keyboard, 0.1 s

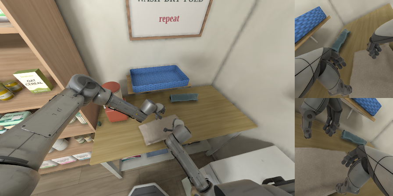R 199 685 383, -4 99 13, 35 -11 93, 59, tips 12 13 134, 25 89 135, 6 89 135, -11 89 131. L 98 637 472, 6 100 4, -63 7 -77, 59, tips 12 -13 134, 25 -88 135, 7 -89 135, -11 -89 131. Base. Camera 756, 0 69 73, 100 0 0

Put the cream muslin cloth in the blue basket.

R> a8 f1 s3 k1 e3 j1 L> d3 f5 w5 k1 e4
